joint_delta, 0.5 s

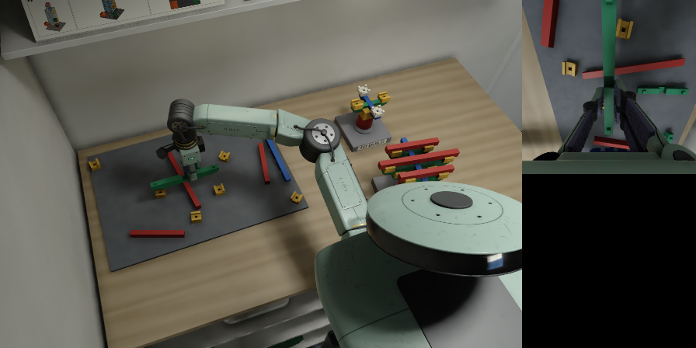R joints 8 104 -87 76 -77 96 -22, 734 313 119, 0 0 -100, 100 3 0, 15. Torso joints 613. Base. Camera -95 398 1250, 54 -20 -81, -33 -94 1

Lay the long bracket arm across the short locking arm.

R668517554584523538430485 T499
